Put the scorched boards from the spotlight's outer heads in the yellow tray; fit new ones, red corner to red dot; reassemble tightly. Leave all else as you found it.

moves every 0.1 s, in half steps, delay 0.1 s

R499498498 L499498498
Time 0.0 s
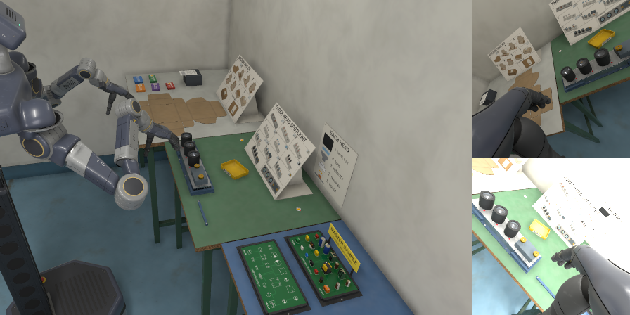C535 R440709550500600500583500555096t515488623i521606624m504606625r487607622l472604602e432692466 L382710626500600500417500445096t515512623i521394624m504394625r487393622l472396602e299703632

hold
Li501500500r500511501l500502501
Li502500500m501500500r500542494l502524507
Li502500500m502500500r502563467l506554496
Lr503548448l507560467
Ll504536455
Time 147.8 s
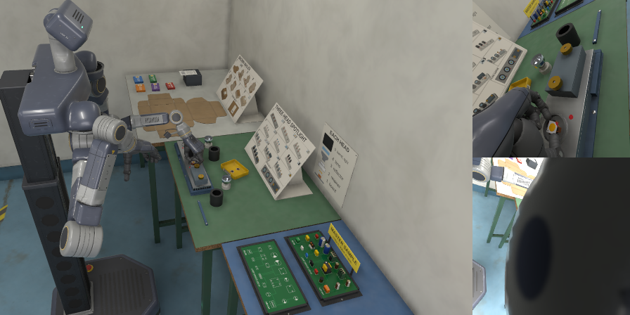C535 R433687490500600500541499591096t515488623i521606624m504606625r487607622l472604602e409696420 L466769613500600500413500550016t517475607i518433608m507455566r490459559l479460554e370728616

Lt500501499m500501505r500500503l501502503
Lm500501505r500500503
Lm500500504r500500503l500500502
Ll500500502
Lr500500502
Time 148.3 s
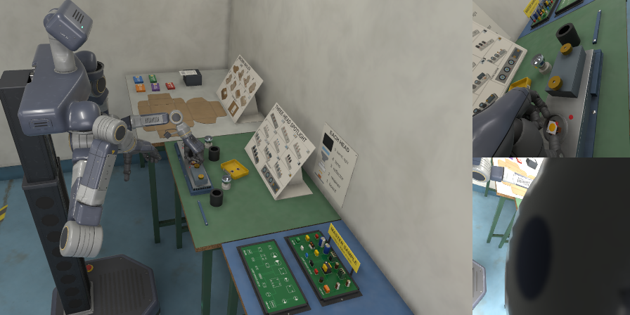C535 R433687490500600500541499591096t515488623i521606624m504606625r487607622l472604602e409696420 L466769612500600500413500550017t517476606i517431608m507456574r490459564l479462558e370728616

Ll500500501
Lr500501501l500499501
L500496500r500501501
L500488500
L497474500r500500501
L497460500
L498456501
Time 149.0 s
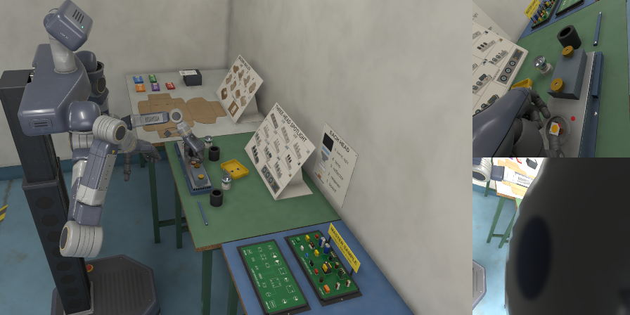C535 R433687490500600500541499591096t515488623i521606624m504606625r487607622l472604602e409696420 L466765612500600500413500550017t517476606i517431608m507456574r490460566l479461559e371727618

L498460501e504490520
L498472501
hold
hold
hold
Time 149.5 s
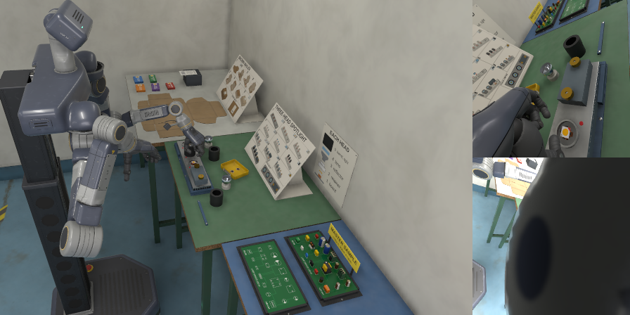C535 R433687490500600500541499591096t515488623i521606624m504606625r487607622l472604602e409696420 L466758613500600500413500550017t517476606i517431608m507456574r490460566l479461559e371726621

Lt500500501i500499502m500500501
Lt501505509i499491511m499499512r499500503l500501501
Lt502518517i501478517m498490532r499499525l501503515
Lt499530515i503471513m498461546r496474550l499490538
Lt498529506i504479504m498441535r497444549l494457546
Li503491500m500451516r499444526l492436525
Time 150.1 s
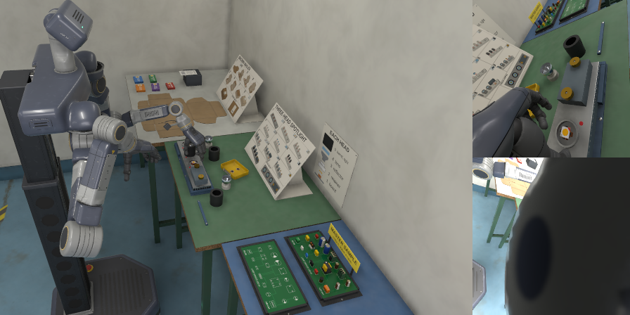C535 R433687490500600500541499591096t515488623i521606624m504606625r487607622l472604602e409696420 L466758613500600500413500550081t517505624i519399626m504419624r487434618l477448601e371726621

Lt498507499i502495499m500478501r501466504l493450502
Lm500492499r501482498l500480495
Lt499501500l501492496
L497498500t500498500i500502500m500503500r500501499l501502501
L498482504499498498500t500490501i500510500m500513500r500511500l500510504
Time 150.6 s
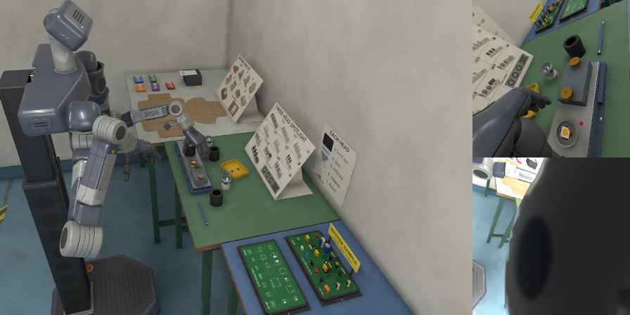C535 R433687490500600500541499591096t515488623i521606624m504606625r487607622l472604602e409696420 L466758613500600500413500550096t515512623i521398625m504395625r488395622l472399604e371726620

L501462510496494495500t500486501i500510500r500511500l500510504
L504450523499486496500t500487501i500508499m500512500r500511500l500509503
L508448538500478497500i500510499m500512500r500511500l500507501
L513450562500464500500i500505500m500505500r500510500
L519456581498450501500t500497498i500505500m500505500r500504500
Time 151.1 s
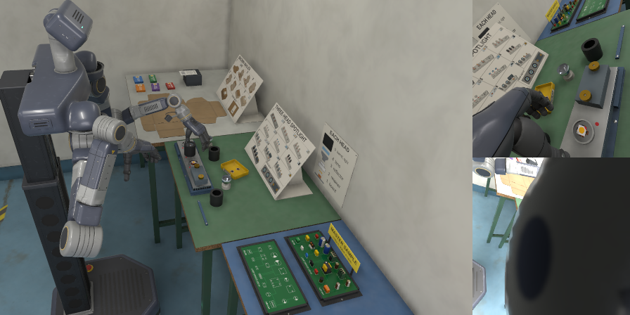C535 R433687490500600500541499591096t515488623i521606624m504606625r487607622l472604602e409696420 L469746622502600499406503533066t515496625i521414625m504415625r488415622l473415609e373723624

L524468596500440500500t500502500m500501500r500502500
L526482604502436499500t500496500i500505500m500503500e515482521
L527500606500436500500t500495500i500502500e517482520
L526512604500438500500t500496500m500501500
L524528596502442499500t500499500
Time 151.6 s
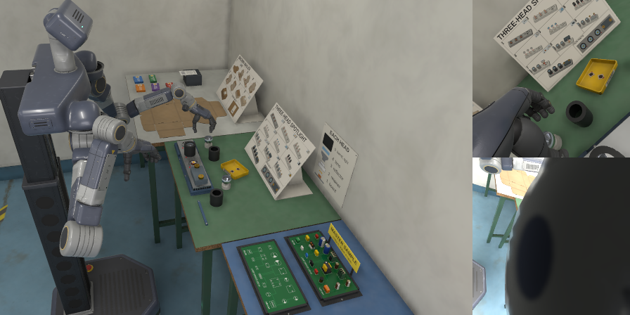C535 R433687490500600500541499591096t515488623i521606624m504606625r487607622l472604602e409696420 L476742650502600500403502475059t515491625i521418625m504418625r488417622l472415609e379718630

L520542582502448499500t500496500i500503500m500501500
L515552561503462500500t500499500i500501500m500501500
L508558540503476500500t500495500i500502500m500501500
L501554520502486499500t500499500i500498500m500499500
L500542506m500499500
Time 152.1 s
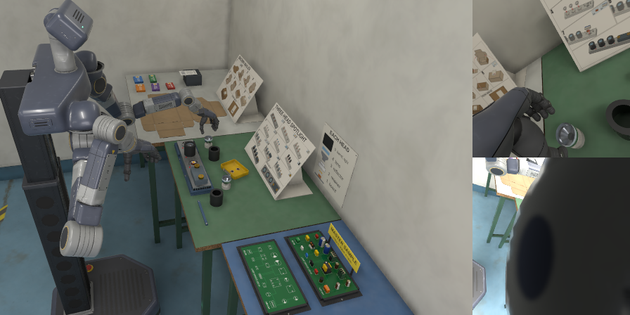C535 R433687490500600500541499591096t515488623i521606624m504606625r487607622l472604602e409696420 L481756665502600501417502445054t515487625i521419625m504418625r488417622l472415609e383718628

L497524500t500501500
hold
hold
hold
L500516497
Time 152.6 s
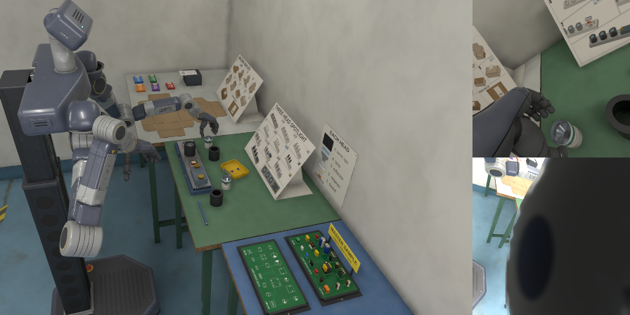C535 R433687490500600500541499591096t515488623i521606624m504606625r487607622l472604602e409696420 L480759665502600501417503445056t515488625i521418625m504418625r488417622l472415609e383719627

L500532494501500502500
L499542496e499504496
L499544498e497504497
L497540500
L497532500
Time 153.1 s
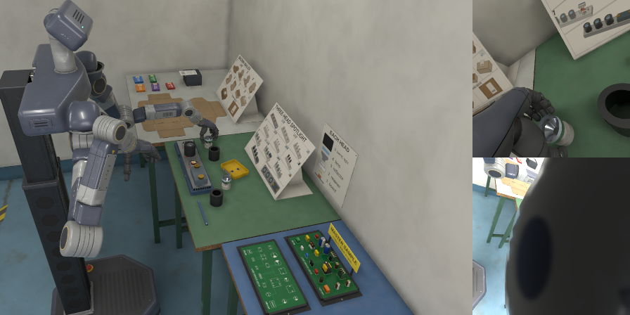C535 R433687490500600500541500591096t515488623i521606624m504606625r487607622l472604602e409696420 L481770665502600502417502445056t515488625i521418625m504418625r488417622l472415609e383720626

L497524500
L499516498
L499506498
hold
Lt500496500i500504500m500504500r500504500l500505500
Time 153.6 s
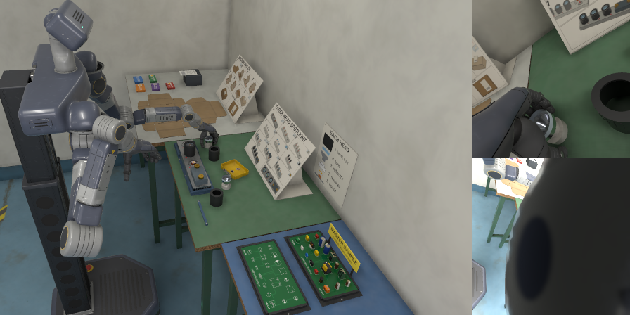C535 R433687490500600500541499591096t515488623i521606624m504606625r487607622l472604602e409696420 L481774664502600502417502445056t515488625i521418625m504418625r488417622l472415609e383721625

Lt500488500i500512500m500512500r500512500l500512500
Li500512500m500512500r500512500l500512500
Lt500499500i500501500m500501500r500506500l500504500
Lt500496499i500501500m500499500r500504500l500502500
Lt501491498i500503499m500501499
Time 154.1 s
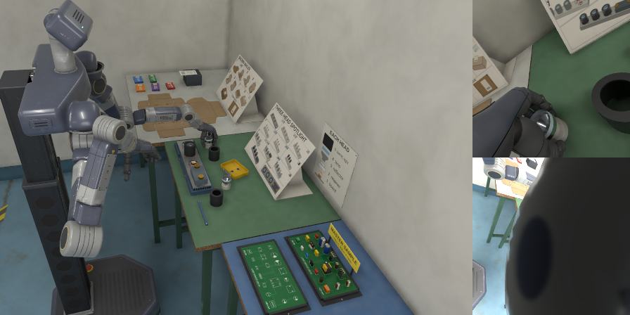C535 R433687490500600500541499591096t515488623i521606624m504606625r487607622l472604602e409696420 L481774664502600502417502445039t515480625i521426626m504426625r488429622l472427609e383721625

Lt501488498i500507499m500505499l500502500
Li500507499r500503500l500503500
hold
Lt500490498i500507499l500502500
hold
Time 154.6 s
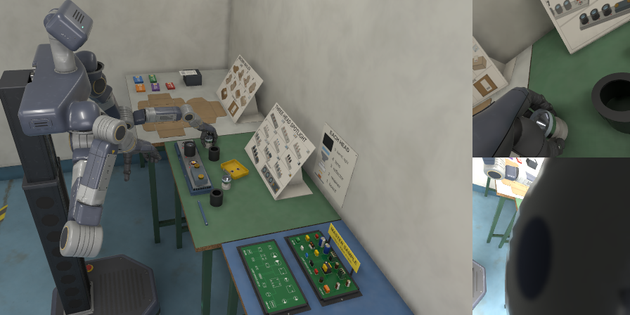C535 R433687490500600500541499591096t515488623i521606624m504606625r487607622l472604602e409696420 L481774665502600502417502445035t515477624i521428625m504427625r488433622l472431609e383721625

hold
L498492501
L497482500
L497472500
L496466498
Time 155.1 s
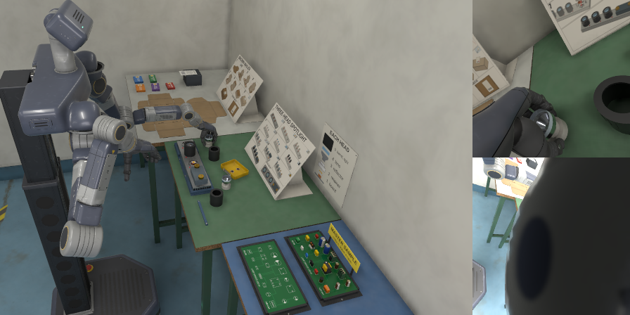C535 R433687490500600500541500591096t515488623i521606624m504606625r487607622l472604602e409696420 L480771665502600502417502445034t515477624i521428625m504427625r488433622l472431609e383721625

L490460495500502500500
L479456491500506500500
L463456484500510500500
L448460476500514500500
L432470469500520500500e445520476
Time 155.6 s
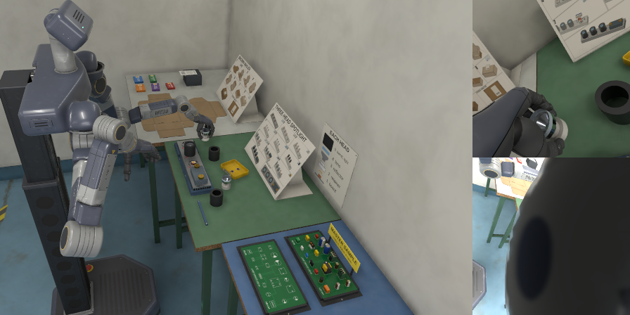C535 R433687490500600500541500591096t515488623i521606624m504606625r487607622l472604602e409696420 L473760661502600502413503451034t515477624i521428625m504427625r488433622l472431609e376724623

L422478464500524500500e439524465
L426486466498522501500
L436494471498518501500
L452502478498514501500
L466508484498510501500
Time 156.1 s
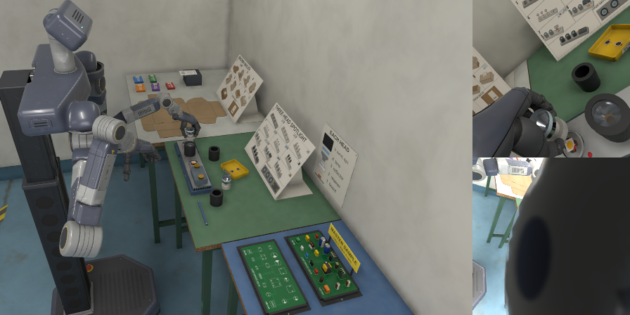C535 R433687490500600500541499591096t515488623i521606624m504606625r487607622l472604602e409696420 L455756653503600502406503467034t515477624i521428625m504427625r488433622l472431609e363730612

L482514491
L493520498
L497514500
hold
hold
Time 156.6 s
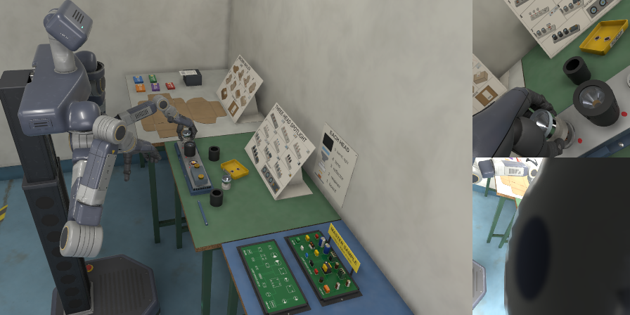C535 R433687490500600500541500591096t515488623i521606624m504606625r487607622l472604602e409696420 L453760652502600501405502469034t515477624i521428625m504427625r488433622l472431609e362731608

L497504500508500501500
L496510498517500504500
L496512495517500504500
L499510496514500504500
L500508497
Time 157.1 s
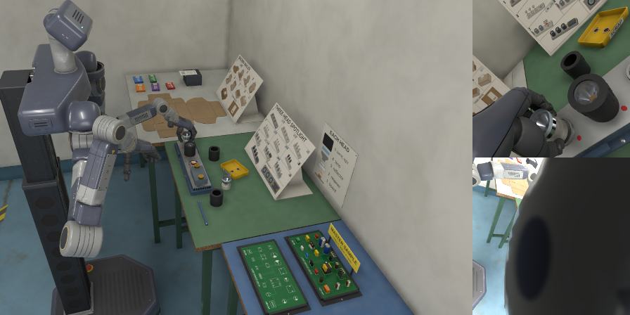C535 R433687490500600500541499591096t515488623i521606624m504606625r487607622l472604602e409696420 L453762652499599513405503470034t515477624i521428625m504427625r488433622l472431609e362732604

L500506497
L499506498
L499504498
L497504497
L497504497
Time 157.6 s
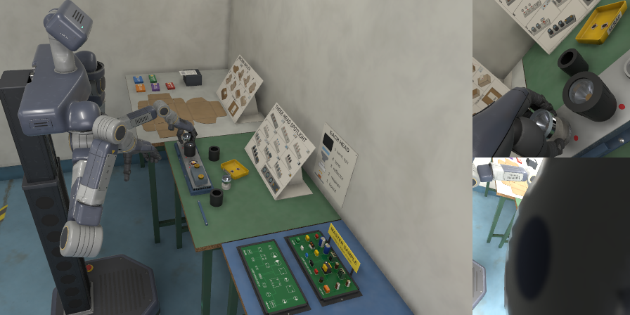C535 R433687490500600500541499591096t515488623i521606624m504606625r487607622l472604602e409696420 L453764651499599513405503470034t515477624i521428625m504427625r488433622l472431609e362732603

L498504501495500497500
L498504504488500495500
L497502505485500495500t502490498i499507499
L497502505486500496500
hold
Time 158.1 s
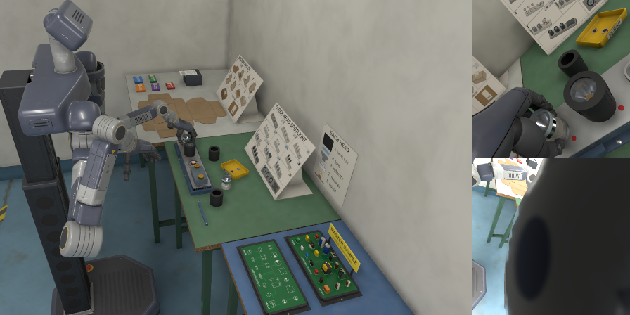C535 R433687490500600500541499591096t515488623i521606624m504606625r487607622l472604602e409696420 L453765652502600503405503469034t516477624i521428626m504427625r488433622l472431609e362732605

L497500503497500500500
hold
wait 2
Lt500495499i500504499m500502499
Lt500501500i500501500m500501500
Lt500502500i500498500m500498500r500498500l500498500
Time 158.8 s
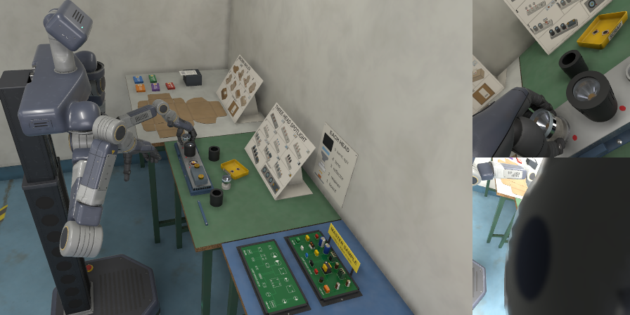C535 R433687490500600500541499591096t515488623i521606624m504606625r487607622l472604602e409696420 L453765652502600502405503469035t516477624i521427626m504427625r488433622l472431609e362732605

Lt500502500i500497500m500497500r500497500l500497500
Lt500503500i500496500m500496500r500495500l500495500
Lt500508500i500493500m500492500r500489500l500488500
Lt499510500i500493500r500489500l501490500
Lt499507500r500491500l501493500
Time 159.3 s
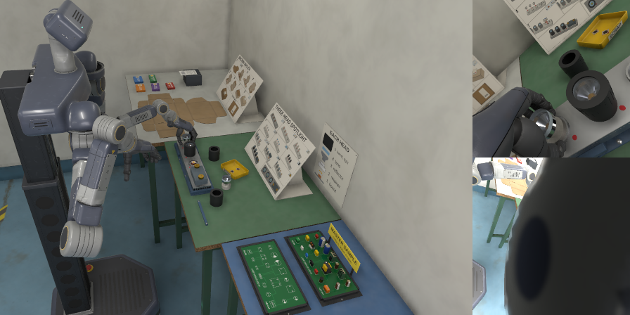C535 R433687490500600500541499591096t515488623i521606624m504606625r487607622l472604602e409696420 L453765652502600502405503469049t516484624i521421626m504420625r488424622l472421609e362732605

Ll500496500
hold
hold
hold
L499478498
L497454500e498492523
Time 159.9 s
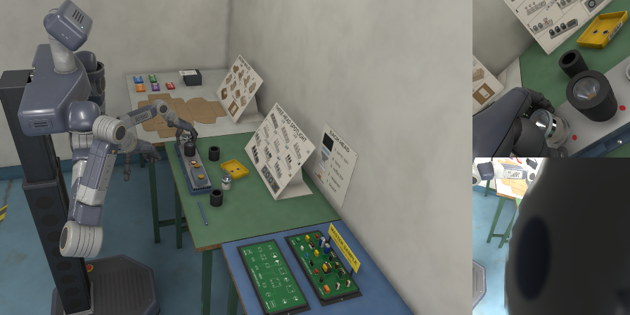C535 R433687490500600500541499591096t515488623i521606624m504606625r487607622l472604602e409696420 L453765652502600502405503469057t515489624i521418626m504418625r488417622l472415609e362732606

L498442501499500498500
L498438501
L502446496498502501500
L508458488498504501500
L519466470499510498500
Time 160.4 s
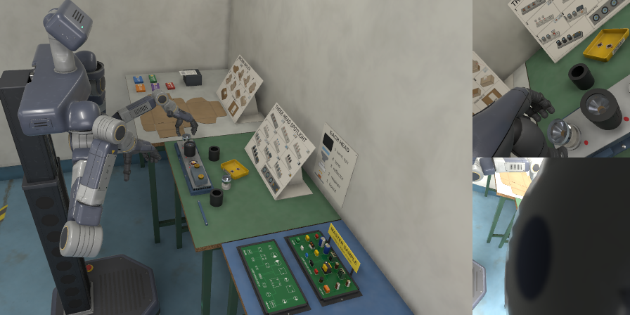C535 R433687490500600500541499591096t515488623i521606624m504606625r487607622l472604602e409696420 L453750651502600501405502470057t515489624i521418626m504418625r488417622l472415609e363729614

L534472453500516500500
L551478433500522500500
L560484420500526500500e533484532
L564490411500526500500e539482533
L567494412500528500500
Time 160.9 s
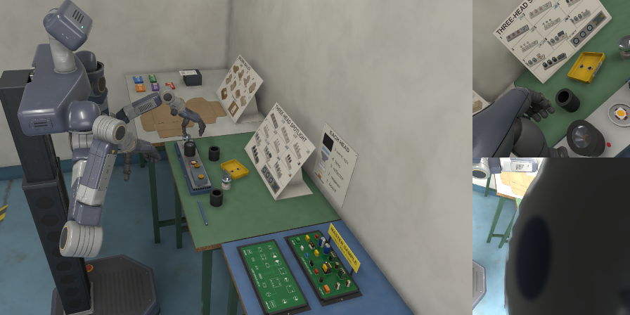C535 R433687490500600500541499591096t515488623i521606624m504606625r487607622l472604602e409696420 L466744635502600501401502489057t515489624i521418626m504418625r488417622l472415609e371725622

L567498412499528498500
L565500413499528498500
L565502410499528498500
L565506410499528498500
L565512413499528498500e568472505
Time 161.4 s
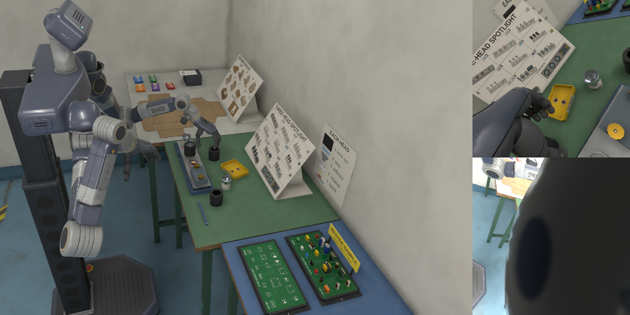C535 R433687490500600500541499591096t515488623i521606624m504606625r487607622l472604602e409696420 L485744609502600500401502516057t515489624i521418626m504418625r488417622l472415609e389719625

L564516414500528497500e570470498
L563522417500528497500
L557530422499526498500
L544536441499518498500
L530540461500512497500
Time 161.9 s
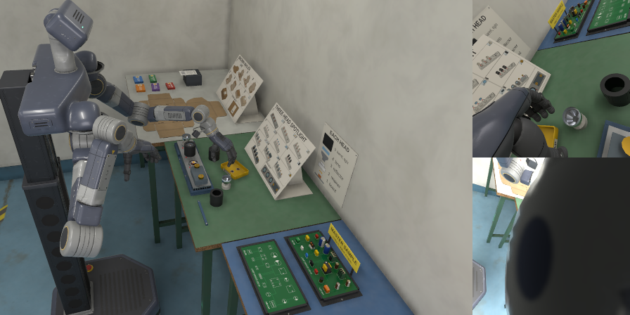C535 R433687490500600500541499591096t515488623i521606624m504606625r487607622l472604602e409696420 L502751586501600499409502541057t515489624i521418626m504418625r488417622l472415609e407712621

L514538480
L503532495499502498500
L498520501
hold
hold
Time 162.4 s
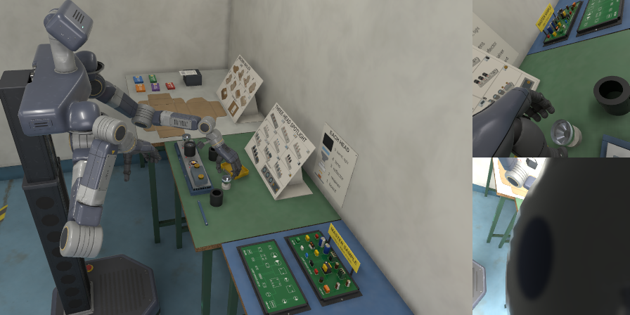C535 R433687490500600500541499591096t515488623i521606624m504606625r487607622l472604602e409696420 L506759582502600499411502545057t515489624i521418626m504418625r488417622l472415609e408713619

hold
L494514500
L494532500
L494544500
L497544500
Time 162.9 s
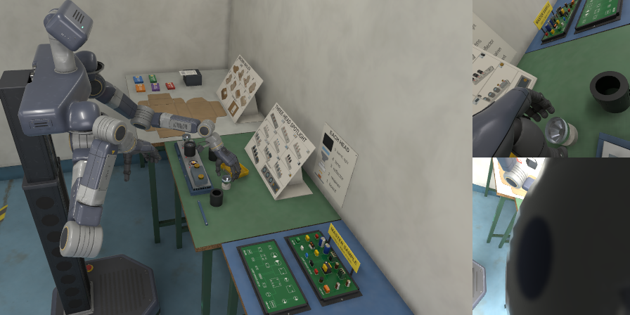C535 R433687490500600501541499591096t515488623i521606624m504606625r487607622l472604602e409696420 L505765582502600499410502545057t515489624i521418626m504418625r488417622l472415609e407714617

L498540501
L498532501
L498524501e502500499
L498514501e501498502
L497506503502500499500e500498500
